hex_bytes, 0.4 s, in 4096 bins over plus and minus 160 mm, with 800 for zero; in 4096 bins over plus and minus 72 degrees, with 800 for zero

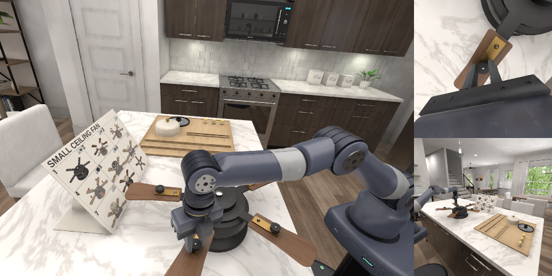R 6 475 326, 0 100 0, 88 0 48, 26. Base. Camera 614, 3 47 88, 100 -7 0

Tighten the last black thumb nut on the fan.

7F38007FF800800800A43800800800
